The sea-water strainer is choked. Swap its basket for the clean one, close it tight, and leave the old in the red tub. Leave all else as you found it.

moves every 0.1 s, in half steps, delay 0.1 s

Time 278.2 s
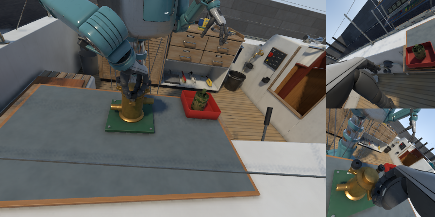C539 R486572348499600500570500571019t515529624i524564624m506563625e423514374 L572544458500600500426500568096t515512623i521394624m504394625e534547522

R500500502500572498500t505534485i497484494m499483492e430486523
R500500502500554498500t505535484i497483494m499482492
R500500500500542500500t505537483i497481493m499480491
R500500500500538500500
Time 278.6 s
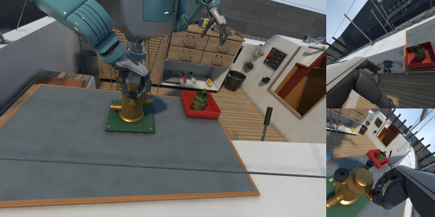C539 R486572348500600500595500531018t514530624i524563625m506563625e409512379 L572544458500600500426500568096t515512623i521394624m504394625e534547522

R500502500500538500500
R500502500500538500500t506535484i496484494m499482491
R500500500500538500500t506533486i496486495m499483492
R500500500500536500500t506531487m499484493
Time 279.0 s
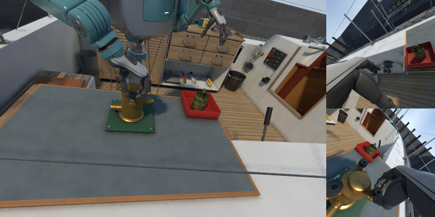C539 R486572348500600500600500503017t513530624i525562625m506563625e404510381 L572544458500600500426500568096t515512623i521394624m504394625e534547522

R500500500500536500500t506530488i496487495m500485493
R500500500500538500500t506529489
R500500500500538500500t506528489m500486494
R500502500500538500500
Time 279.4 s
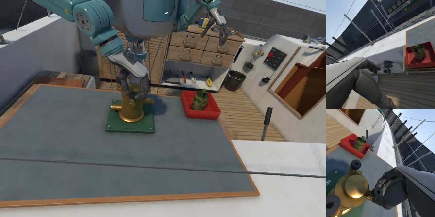C539 R486572348500600500597500476018t514530624i524563625m506563625e400509383 L572544458500600500426500568096t515512623i521394624m504394625e534547522

R500500500500538500500
R500500500500538500500
R500500498500534500500
R500500498500524500500
